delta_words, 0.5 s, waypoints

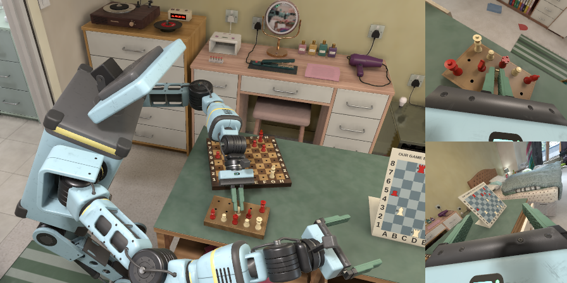R 357 680 527, 93 8 35, 34 15 -93, 110. L 103 871 799, 8 65 -76, -99 0 -11, 9. Base. Camera 1848, 1 60 80, 100 -2 0

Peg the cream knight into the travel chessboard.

L up 14 away 1 close 9
